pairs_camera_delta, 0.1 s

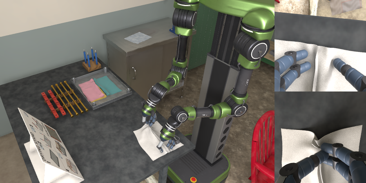R 68 199 1495, 0 80 60, 83 -34 45, 0, tips 0 6 140, 12 9 144, -12 9 144. L 164 322 1394, 0 79 61, -83 34 -44, 40, tips 0 31 146, 12 -30 147, -12 -23 147. Base. Camera 1918, 0 -80 -61

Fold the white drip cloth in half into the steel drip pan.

R: position x=+0 y=+0 z=+0 thumb thumb_x=+0 thumb_y=+13 thumb_z=-8 index index_x=+0 index_y=-13 index_z=-5 middle middle_x=+0 middle_y=-13 middle_z=-6 | L: position x=+0 y=+3 z=+2 rotation rx=+0.0 ry=+0.1 rz=-0.1 grip=-34 thumb thumb_x=+0 thumb_y=-24 thumb_z=-8 index index_x=+0 index_y=+18 index_z=-4 middle middle_x=+0 middle_y=+18 middle_z=-6 | base forward=+0 left=+0 turn_left=+0.0
